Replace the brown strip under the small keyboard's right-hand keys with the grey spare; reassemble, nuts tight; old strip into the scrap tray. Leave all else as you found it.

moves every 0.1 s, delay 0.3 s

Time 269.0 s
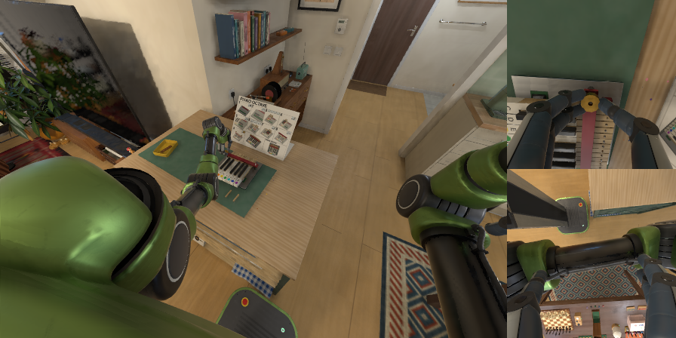C548 R575555256500600500550500587126t500425646i512574647m488574647e596579296 L459674442500600500555500583015t500517644i512484646m488486646e454625341 E530548

hold
hold
L500498499501502500500
hold
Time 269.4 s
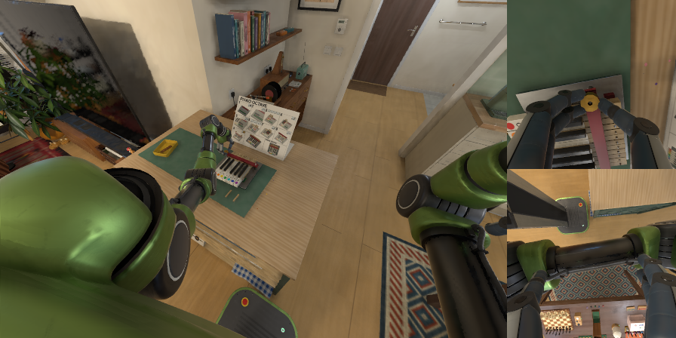C548 R575555256500600500550500587126t500425646i512574647m488574647e596579296 L459674442500600500572500569015t500517644i512483646m488487646e453622343 E530548

hold
Lt500483493i500514495m500513495
Lt500494498i500505499m500505499
Lt500501500i500499500m500499500
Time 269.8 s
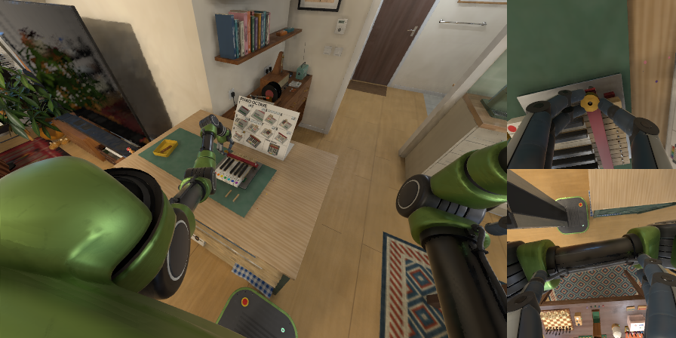C548 R575555256500600500550500587126t500425646i512574647m488574647e596579296 L459674442500600500573500568015t500517644i512483646m488487646e452622343 E530548

Lt500502500i500498500m500498500
Lt500503500i500497500m500497500
L499498499t500504500i500497500m500496500
Lt500505500i500495500m500492500
Li500497500m500491499
Lt500502501m500493500
Lm500497500
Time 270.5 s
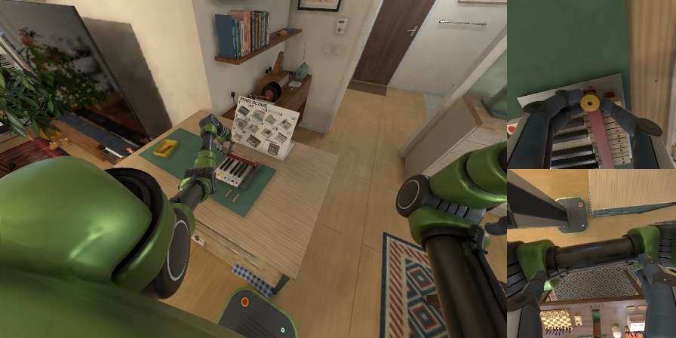C548 R575555256500600500550500587126t500425646i512574647m488574647e596579296 L459674442500600501574500567026t500522645i512478646m488481647e452622343 E530548

Lt500501501m500500501
L501496498i500499500
L501492497m500501500
L500486494
L499483489
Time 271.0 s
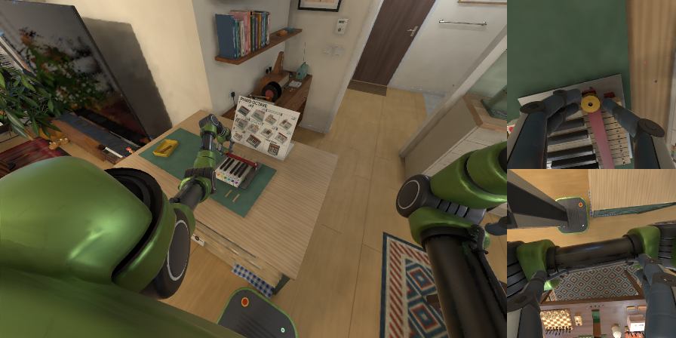C548 R575555256500600500550500587126t500425646i512574647m488574647e596579296 L459674442500600501574500567032t500525646i512477646m488475646e452622343 E530548

L496484477500502500500
L493489462499503500500
L490494448499505500500
L488497439499505500500
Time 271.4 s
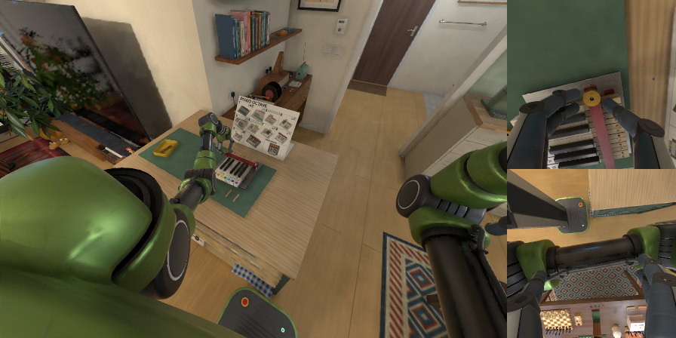C548 R575555256500600500550500587126t500425646i512574647m488574647e596579296 L458670440500600501574500567032t500525646i512476646m488476646e452625341 E530548

L487499434500506500500
L487499431499506500500
L486500430499506500500
L486500430499506500500
